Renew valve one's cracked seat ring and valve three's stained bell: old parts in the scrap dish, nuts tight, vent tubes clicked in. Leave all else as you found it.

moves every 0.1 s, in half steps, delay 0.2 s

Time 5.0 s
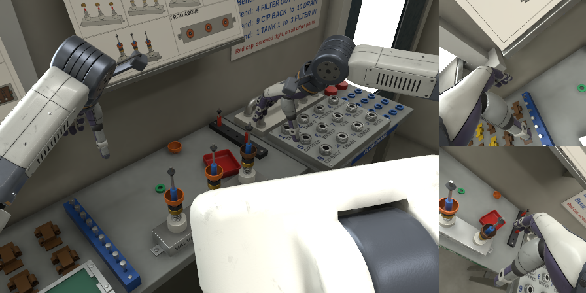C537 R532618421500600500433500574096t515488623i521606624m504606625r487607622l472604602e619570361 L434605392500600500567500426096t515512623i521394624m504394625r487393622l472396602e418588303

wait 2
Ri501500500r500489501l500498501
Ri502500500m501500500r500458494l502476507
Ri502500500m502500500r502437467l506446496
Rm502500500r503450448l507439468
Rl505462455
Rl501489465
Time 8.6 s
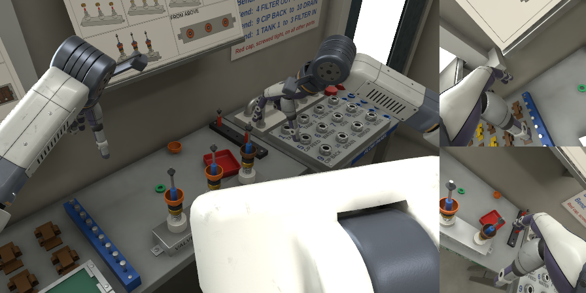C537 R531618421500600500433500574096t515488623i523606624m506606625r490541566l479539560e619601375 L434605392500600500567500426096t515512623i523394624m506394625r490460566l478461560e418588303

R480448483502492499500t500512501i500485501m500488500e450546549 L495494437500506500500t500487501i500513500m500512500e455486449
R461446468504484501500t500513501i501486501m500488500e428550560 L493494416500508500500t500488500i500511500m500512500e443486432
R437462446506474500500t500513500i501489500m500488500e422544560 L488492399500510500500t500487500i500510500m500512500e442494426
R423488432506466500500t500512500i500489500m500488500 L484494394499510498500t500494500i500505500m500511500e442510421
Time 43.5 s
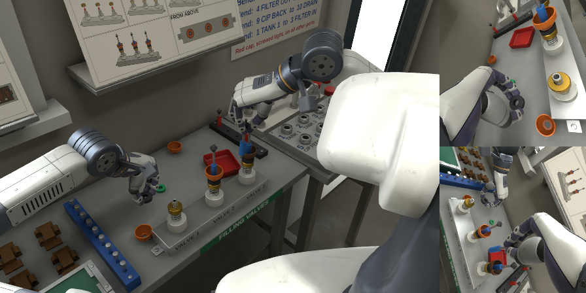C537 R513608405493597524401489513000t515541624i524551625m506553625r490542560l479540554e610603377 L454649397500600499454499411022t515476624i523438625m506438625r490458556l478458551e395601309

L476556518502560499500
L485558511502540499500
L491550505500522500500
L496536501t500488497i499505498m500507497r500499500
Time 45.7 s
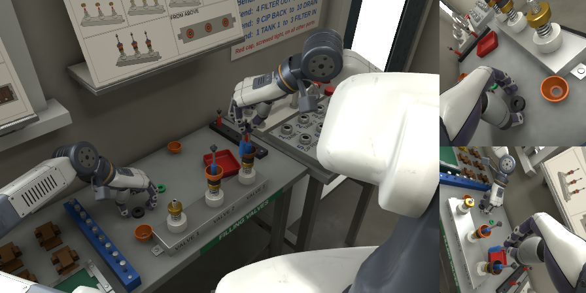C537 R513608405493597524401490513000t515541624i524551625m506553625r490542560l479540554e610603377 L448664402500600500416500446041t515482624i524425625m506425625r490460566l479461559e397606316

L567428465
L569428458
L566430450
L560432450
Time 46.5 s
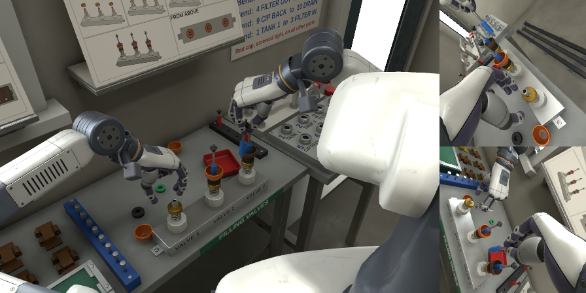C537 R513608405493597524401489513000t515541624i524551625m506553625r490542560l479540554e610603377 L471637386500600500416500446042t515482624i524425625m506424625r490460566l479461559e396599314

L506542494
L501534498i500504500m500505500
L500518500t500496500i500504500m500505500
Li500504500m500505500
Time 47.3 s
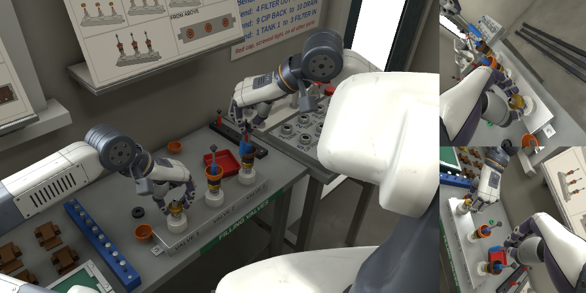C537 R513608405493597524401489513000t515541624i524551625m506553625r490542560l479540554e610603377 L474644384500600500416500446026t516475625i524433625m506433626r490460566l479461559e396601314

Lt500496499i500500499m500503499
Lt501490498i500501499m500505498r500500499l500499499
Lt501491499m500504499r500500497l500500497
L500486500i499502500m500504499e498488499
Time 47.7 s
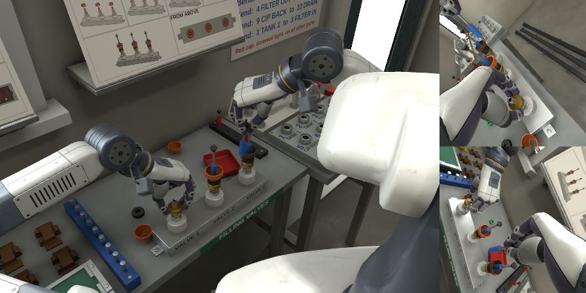C537 R513608405493597524401489513000t515541624i524551625m506553625r490542560l479540554e610603377 L474644384500600500416500446026t515476625i524435625m506433625r490460566l479461559e396601314

L500468500t500492499i499503500m500505499r500500497l501500497
L500448500t500491498i499504499r500500497
L501438502l501499498
L498456513r500500497l500500498
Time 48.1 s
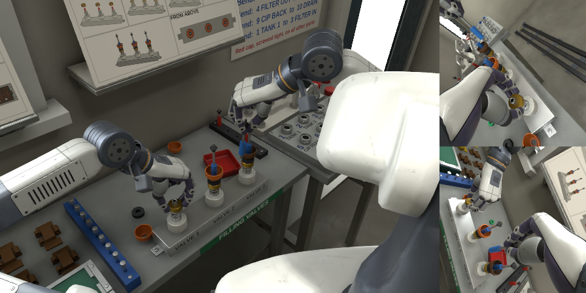C537 R513608405493597524401489513000t515541624i524551625m506553625r490542560l479540554e610603377 L474641384500600500416500446024t516474625i523434625m507434626r490460563l479461556e396599314

L494486527t500490497m499506497l500500498
L489526545t500489497i500505499m499507497r500500497l500500498
L485554561t500488497l500499498
L484570570r499499498
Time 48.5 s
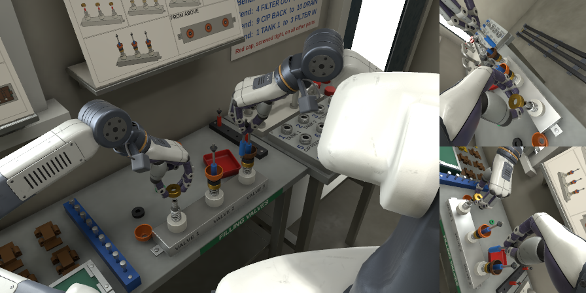C537 R513608405493597524401489513000t515541624i524551625m506553625r490542560l479540554e610603377 L473633387500600500416500446024t516474624i523435625m506434625r490460559l479461553e398598318

L482574572i499504499l500499499
L483578574t499488497l500499499e521522542
L483578574r500499499
L486574563
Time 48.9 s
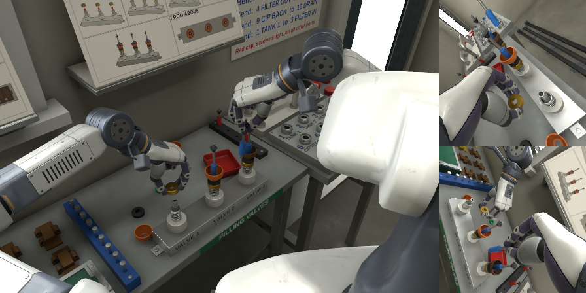C537 R513608405493597524401490513000t515541624i524551625m506553625r490542560l479540554e610603377 L470646400500600499416500446023t516473624i524436625m506434625r490459557l479460552e400602324

L489570545
L494556523r500498499l500499500
L498540507t500490498m500506498r500499499
L501522502t500496499i500501499m500502499l501500500
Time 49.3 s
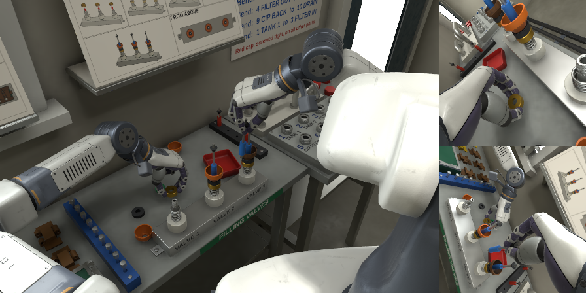C537 R513608405493597524401490513000t515541624i524551625m506553625r490542560l479540554e610603377 L467662413500600499416500446023t515473624i524436625m506434625r490458556l478459551e405608332

L500508500t500501500i500499500m500499500r500501501l500501500
Lt500503500i500497500m500497500
Lt500505500i500495500m500495500
Lt500508500i500491500m500491500r500501502l501501503
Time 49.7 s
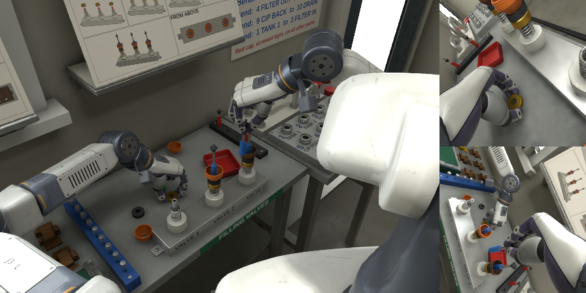C537 R513608405493597524401489513000t515541624i524551625m506553625r490542560l479540554e610603377 L467667414500600500416500446026t515475624i524434625m506433625r490458556l478459551e406610333

Lt500509500r500503503
Lt500507500r500501506l501501506
Lt500501500m501497500r500500504
Lt500498500r500500503l500501504
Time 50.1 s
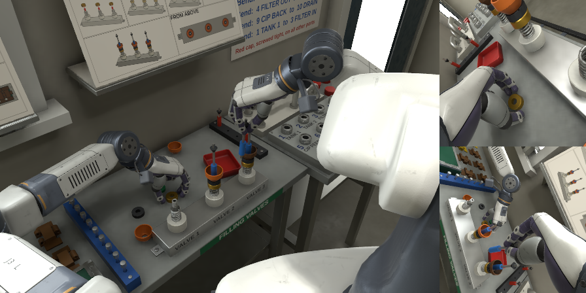C537 R513608405493597524401489513000t515541624i524551625m506553625r490542560l479540554e610603377 L467667414500600500416500446040t515482624i524426625m506426625r490459559l478460553e406610333

Lr500500502
Lr500500502l500500502
Lr500500502
Lm500501500r500500502
L500494500
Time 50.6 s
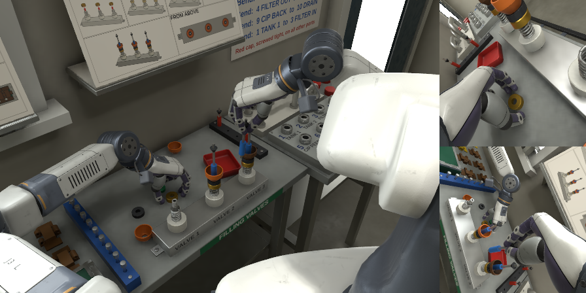C537 R513608405493597524401489513000t515541624i524551625m506553625r490542560l479540554e610603377 L467667414500600500416500446043t515482624i524425625m507423625r490460564l478461559e406610333

L501476498
L504456484t500506500i500493500m500494500
L510438457m500494500
L516432430e473464458
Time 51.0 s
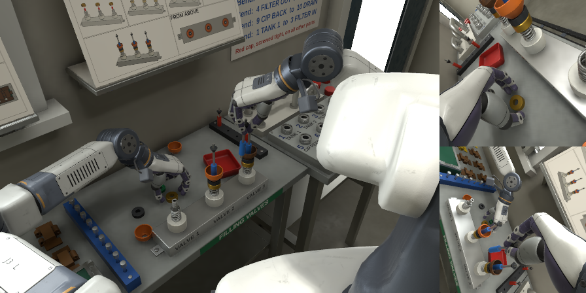C537 R513608405493597524401489513000t515541624i524551625m506553625r490542560l479540554e610603377 L467664413500600500416500446043t515482624i524425625m507424625r490460566l478461559e406610332

L520428414
L521432412500500500500
L520436416
L517448426
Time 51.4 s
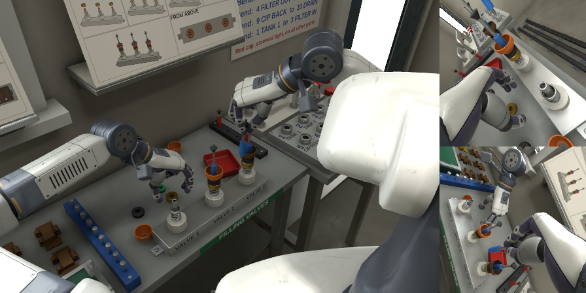C537 R513608405493597524401489513000t515541624i524551625m506553625r490542560l479540554e610603377 L471650399500600500416500446054t515488624i524418625m507418625r490460566l478461559e401603324

L511474442
L507508462
L505548482
L503568495t500493500i500505500m500505500
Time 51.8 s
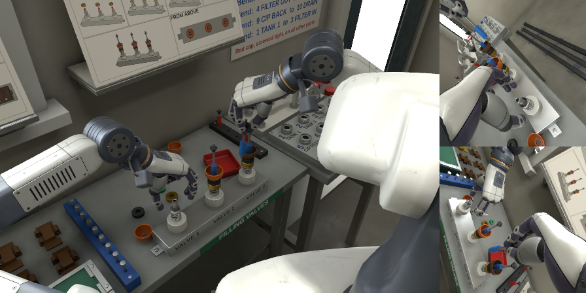C537 R513608405493597524401489513000t515541624i524551625m506553625r490542560l479540554e610603377 L474642384500600501416500446054t515488624i524418625m507418625r490460566l478461559e396600314

L501562502
L501542502i500505500m500505500
L500520500t500496500i500505500m500505500
Lt500496500m500505500
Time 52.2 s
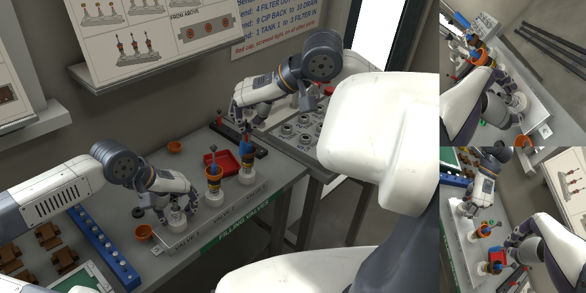C537 R513608405493597524401489513000t515541624i524551625m506553625r490542560l479540554e610603377 L474653384500600500416500446045t515482624i524422625m507422625r490460566l478461559e396603314

Lt500501500i500504500m500505500
Lt500502500i500504500m500505500
Li500504500m499500500
Li500504500m500499500
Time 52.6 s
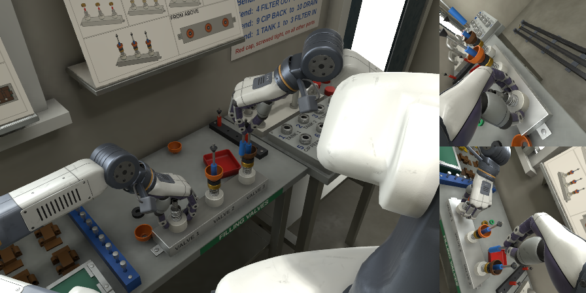C537 R513608405493597524401489513000t515541624i524551625m506553625r490542560l479540554e610603377 L474655384500600500416500446039t515482625i524427625m507427625r490460566l478461559e396604313

Li500504500
Lt500494499i500501500m500503499
Lt501489498i499502499m500506498r500500498l501500498
L500488500t501485498i499505499m500507499r500500497
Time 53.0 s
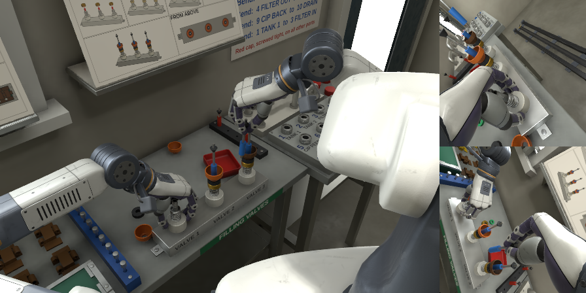C537 R513608405493597524401489513000t515541624i524551625m506553625r490542560l479540554e610603377 L474655384500600500416500446039t515483625i524430625m506427625r490460566l478461559e396604314

L500472500t501489499m500505499l501500497
L500448500t500493499i499505499m500504499r500500497e498480499
L500430500t500492499r500500497l500500498e498474501
L500420500t500491498m500505498r500500497l500500498
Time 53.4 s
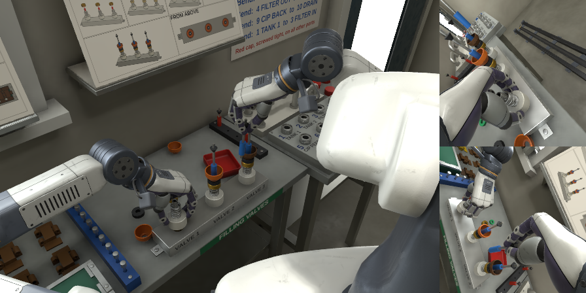C537 R513608405493597524401489513000t515541624i524551625m506553625r490542560l479540554e610603377 L474651384500600500416500446035t515480624i524430625m506429625r490460563l479460557e396603314

L500420500t501489498i499506499r500500497l500500498
L500422500t501488498m500506499r500500497l500499498
L499426502m500505499l500499498
L491454511r500499498l500499498
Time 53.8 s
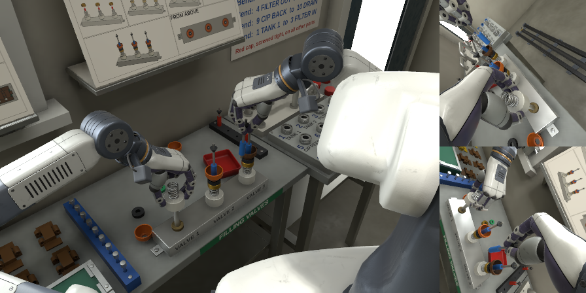C537 R513608405493597524401489513000t515541624i524551625m506553625r490542560l479540554e610603377 L474635384500600500416500446035t515481624i523430625m506430625r491460560l479460554e396599314

L482488522l500499498
L472530532
L467560535r499499499l500499499
L466580538
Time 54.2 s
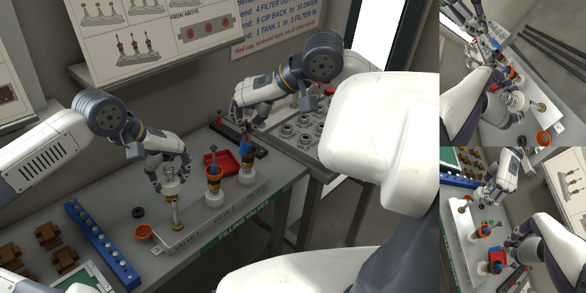C537 R513608405493597524401489513000t515541624i524551625m506553625r490542560l479540554e610603377 L472628387500600500416500446035t515481624i523430625m506430625r491459557l478459552e397597316

L464586540e501518504
L467590537r500498499
L472590532
L483582520
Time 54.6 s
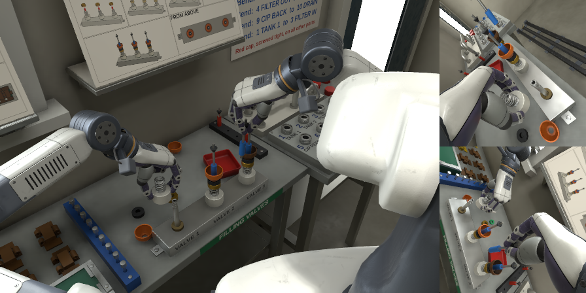C537 R513608405493597524401489513000t515541624i524551625m506553625r490542560l479540554e610603377 L464645395500600500416500446035t515481624i523430625m506430625r490459556l478458551e397601317

L491574511
L495554504
L498536501t500490499i500505499
L500520500t500496499i500502499m500502499
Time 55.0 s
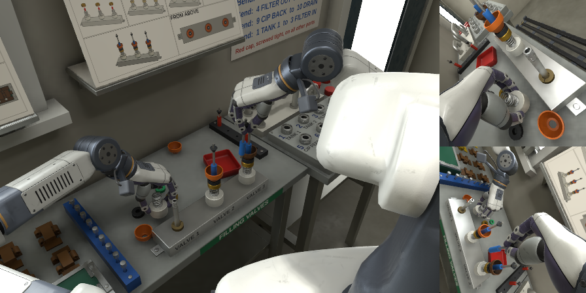C537 R513608405493597524401489513000t515541624i524551625m506553625r490542560l479540554e610603377 L461661399500600500416500446035t515481624i523430625m506430625r490457556l478458551e398606318

Lt500501500i500499500m500499500
Lt500503500i500497500m500497500
Lt500504500i500495500m500495500
Lt500509500i500489500m500489500r500501504l501502502
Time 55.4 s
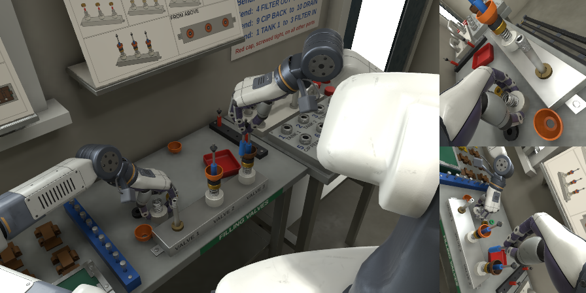C537 R513608405493597524401489513000t515541624i524551625m506553625r490542560l479540554e610603377 L461665399500600500416500446038t515482624i524429625m506429625r490457556l478458551e398607318

Lt500505500i500491500m500491500l500501503
Lr500502507l501502506
Ll500501504
Lr500499503
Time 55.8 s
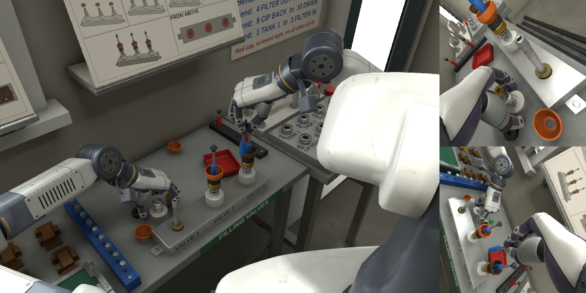C537 R513608405493597524401489513000t515541624i524551625m506553625r490542560l479540554e610603377 L461665399500600500416500446055t515489624i524419625m506419625r490458559l478459553e398607318

Lr500500502l500500502
Lr500500502
hold
Lr500501501l500500501
Lr500501501
hold
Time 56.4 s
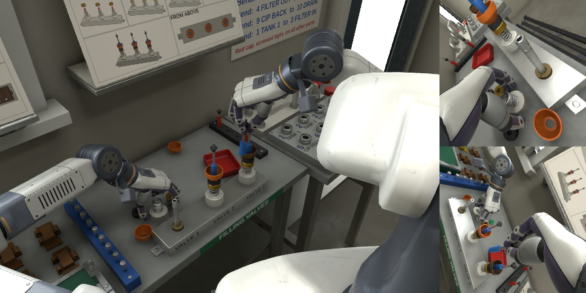C537 R513608405493597524401489513000t515541624i524551625m506553625r490542560l479540554e610603377 L461665399500600500416500446055t515489624i524418625m506418625r490460566l478461559e398607318

L500494500l501500501
L500478500
L499458498
L501434498
L511420488t500495500i500505500m500505500e497472497
L528420468e495470491
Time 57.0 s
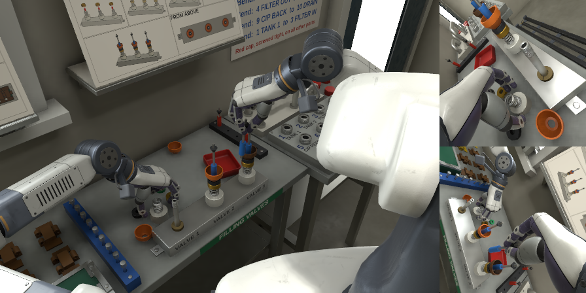C537 R513608405493597524401489513000t515541624i524551625m506553625r490542560l479540554e610603377 L461659398500600500416500446055t515489624i524418625m506418625r490460566l479461560e398605318

L542430452t500495500i500505500m500505500
L550440445t500496500i500505500m500505500
L545452449t500496500
L536476460t500499500i500501500m500501500
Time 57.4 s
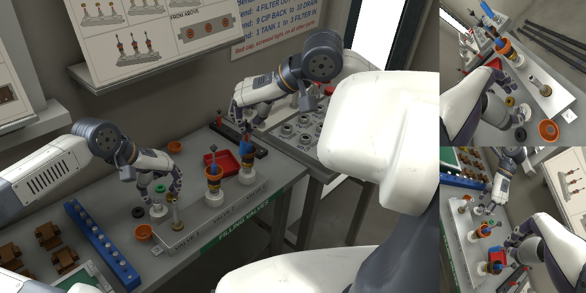C537 R513608405493597524401489513000t515541624i524551625m506553625r490542560l479540554e610603377 L466645393500600500416500446046t515484624i524423625m506423625r490460566l479461560e397601316

L523506474t501495500i500502500m500502500r500500499l500500499
L513540488t500499500i500501500m500501500r499500500l500501500
L503568497t500495499i500503499m500503499r500500499l500500499
L500582500t500501500i500499500m500499500r500500501l500500501
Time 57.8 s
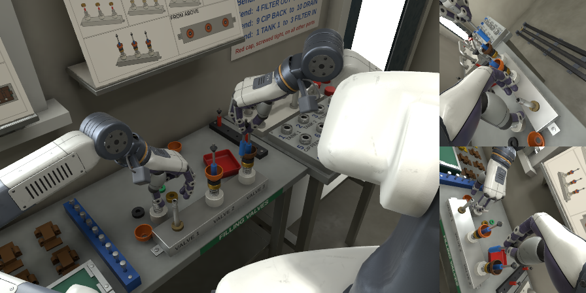C537 R513608405493597524401489513000t515541624i524551625m506553625r490542560l479540554e610603377 L474639384500600500416500446039t515481624i524426625m506426625r490460566l479461559e396599314

L500580500t500496500i500504500m500504500
L500560500i500503501
L500536500t500496500i500504500m500504500
L500516500t500496500i500505500m500504500
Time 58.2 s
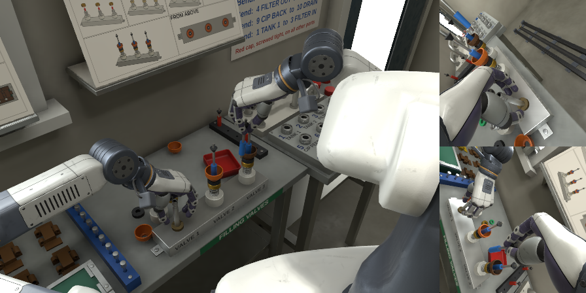C537 R513608405493597524401489513000t515541624i524551625m506553625r490542560l479540554e610603377 L474654384500600500416500446035t515478624i524428625m506428625r490460566l479461560e396604314

Lt500496500i500505500m500504500
Li500505500m500504500
Lt500495500i500505500m500504500
Lt500498500i500503500m500504500
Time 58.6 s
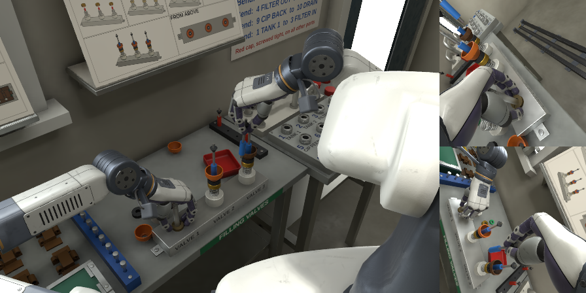C537 R513608405493597524401489513000t515541624i524551625m506553625r490542560l479540554e610603377 L474659384500600500416500446025t515475624i524434625m506434625r490460566l479461560e396605314

Lt500499500i500500499m500504500
Lt500497499i500502499m500499500
Lt500493498i499504499m500501499r500500499l500500499
Lt501488497i499506499m500503498r500500497l500500497
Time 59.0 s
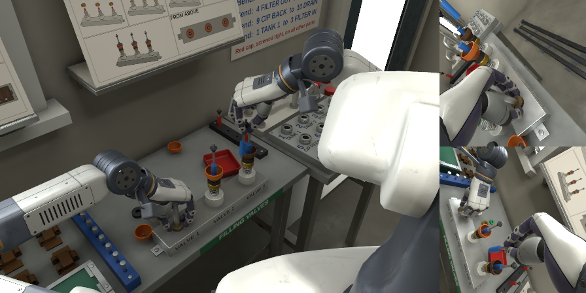C537 R513608405493597524401489513000t515541624i524551625m506553625r490542560l479540554e610603377 L474659384500600500416500446022t515474625i524437626m506438625r490460566l479461560e396605314

L500490500t501486497i499507499m500505498l501500497e501490502
L500472500r500500497
L501440502i499508498r500500497l501499497
L500416500r500500497
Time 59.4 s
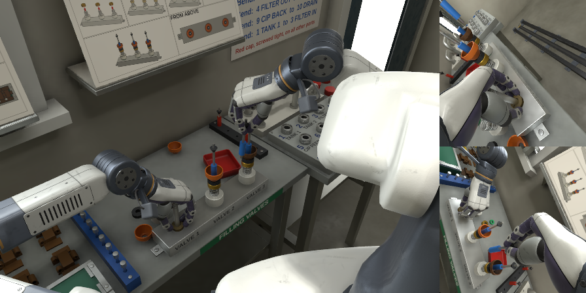C537 R513608405493597524401489513000t515541624i524551625m506553625r490542560l479540554e610603377 L474658384500600500416500446020t515472624i524437626m506437625r490460564l479461558e396604314

L500402500r500500497l500500498
L500402500r500500497l500500498
L500422508
L500448519499502498500t502488497r500499497l500499498
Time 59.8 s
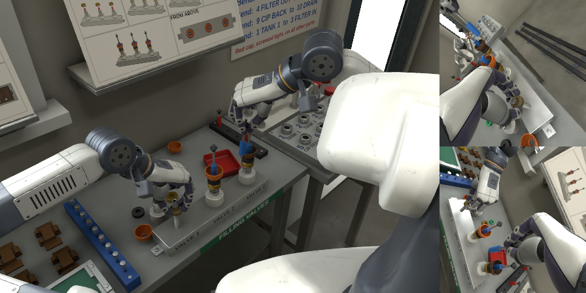C537 R513608405493597524401489513000t515541624i524551625m506553625r490542560l479540554e610603377 L474643384500600500416500446019t515472624i524437626m507437625r490460561l479460555e396600314

L499488536501504496500
L497526553503504495500e509504531
L500554569504504493500r500499499l500499499
L501564579504506493500
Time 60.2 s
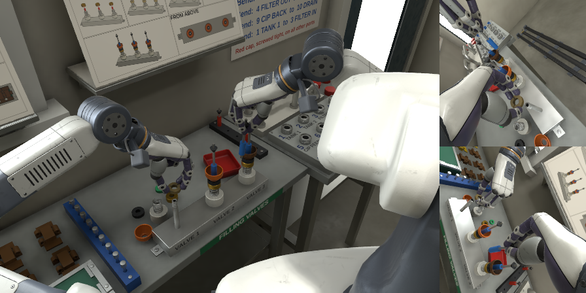C537 R513608405493597524401489513000t515541624i524551625m506553625r490542560l479540554e610603377 L474631387501600501415502447019t515472624i524437626m507437625r490460557l479459552e397598317

L507566586506506492500
L515558590506506492500r499498499l500500499
L524546593505506490500
L536536596505508490500e551526570
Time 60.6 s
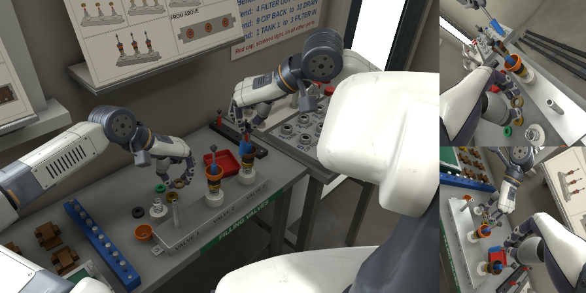C537 R513608405493597524401490513000t515541624i524551625m506553625r490542560l479540554e610603377 L475645406508600503413508451019t515472624i524437626m507437625r490459557l478458551e404605330

L542528596508508491500e558520572
L547520592508506491500
L554514592506506492500
L555508592506506492500
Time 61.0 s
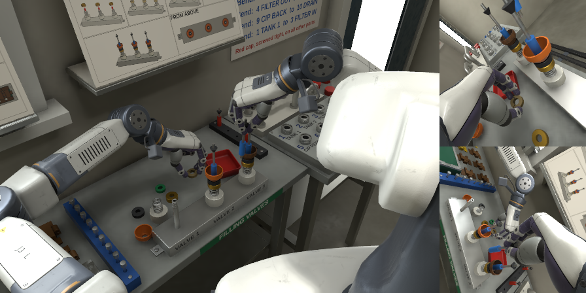C537 R513608405493597524401490513000t515541624i524551625m506553625r490542560l479540554e610603377 L482652423514599505411515456019t515472624i524437626m507437625r490457556l478458551e412609341

L556506587506506492500
L549506579506504492500
L540504561504504493500
L526502542
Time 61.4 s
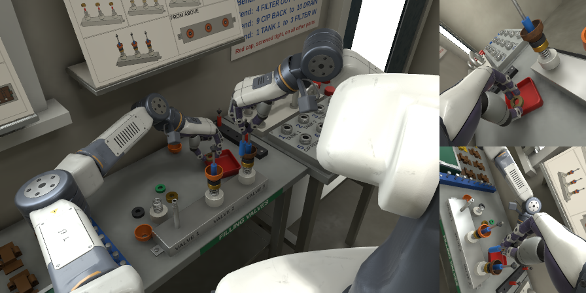C537 R513608405493597524401490513000t515541624i524551625m506553625r490542560l479540554e610603377 L494654444521597508411523461019t515472624i524437626m507437625r490457556l478458551e434614359

L513500521t503488497i498508497
L504498507502500499500
hold
hold
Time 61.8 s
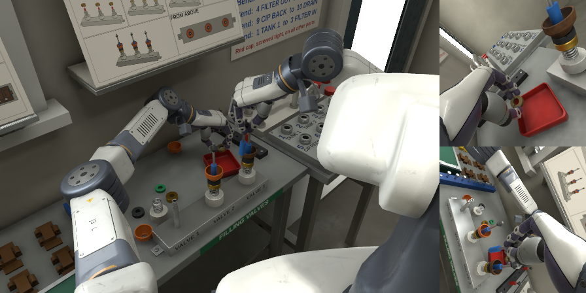C537 R513608405493597524401490513000t515541624i524551625m506553625r490542560l479540554e610603377 L500655452524597509411526463019t515472624i524437626m507438625r490457556l478458551e443614363

hold
L498514501
L496528499
L496540499e504512499
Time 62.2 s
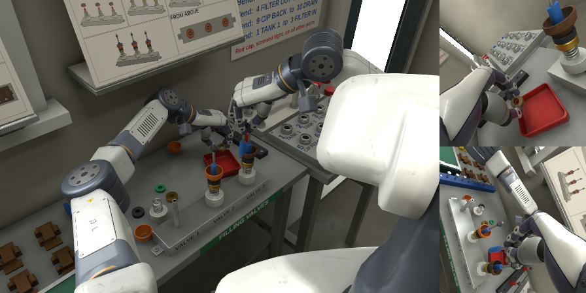C537 R513608405493597524401489513000t515541624i524551625m506553625r490542560l479540554e610603377 L499654452524597510411526463019t516472624i524437625m507438625r490457556l478458551e443614363

L496542501
L498538501
L500528500t501491498i499506498m500503499
L500512500t500497500i500502500m500501500
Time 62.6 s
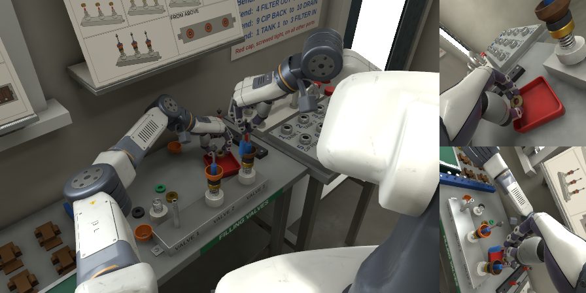C537 R513608405493597524401489513000t515541624i524551625m506553625r490542560l479540554e610603377 L499661452524597510411526463019t516472624i524437625m506438625r490457556l478458551e443617363

L502504499t500501500i500499500m500499500
Lt500503500i500497500m500497500
Lt500504500
Lm500498500
